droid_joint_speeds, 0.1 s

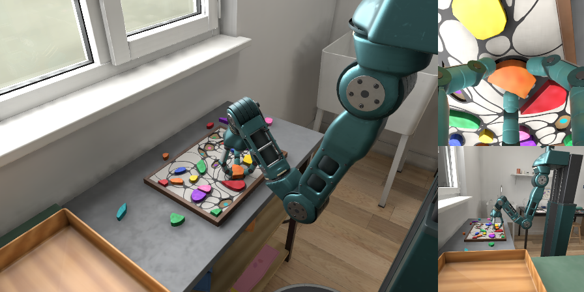R joints 3 7 132 -30 -107 -149, 401 -67 818, 0 0 -100, -63 77 0, 39, tips 0 -27 152, 24 14 152, -24 14 152. Torso joints 574. Base. Camera -17 576 1447, 49 -65 -58, -80 -60 -1

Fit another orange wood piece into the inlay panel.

[0.01, 0.00, -0.02, 0.01, 0.02, 0.00, 0.84, 0.000, 0.000, 0.000, 0.000, 0.000, 0.000, 0.000, 0.000, 0.000, 0.000, 0.000, 0.000, 0.00]
